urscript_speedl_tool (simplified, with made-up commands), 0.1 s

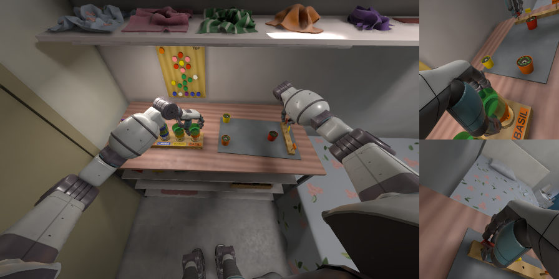R 522 673 673, 0 100 0, 98 0 -22, 18, tips 22 39 153, 34 77 154, 9 78 154. L -90 622 551, 3 100 3, -70 4 -71, 60, tips 23 -17 153, 34 -97 154, 9 -97 155. Base. Head -8 53. Camera 746, 0 80 61, 100 0 0

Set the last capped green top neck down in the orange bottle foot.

right: speedl(in_tool([0.000, 0.000, 0.000, 0.00, 0.00, 0.00]), a=5)
right: rq_move(213)
right: set_thumb([0.001, -0.003, -0.011])
right: set_index([0.000, 0.000, 0.000])
right: set_middle([0.000, 0.000, 0.000])
left: speedl(in_tool([0.000, 0.000, 0.000, 0.00, 0.00, 0.00]), a=5)
left: rq_move(159)
left: set_thumb([0.000, 0.000, 0.000])
left: set_index([0.000, 0.000, 0.000])
left: set_middle([0.000, 0.000, 0.000])
set_base([0.000, 0.000, 0.00])
set_head([0.00, 0.00])
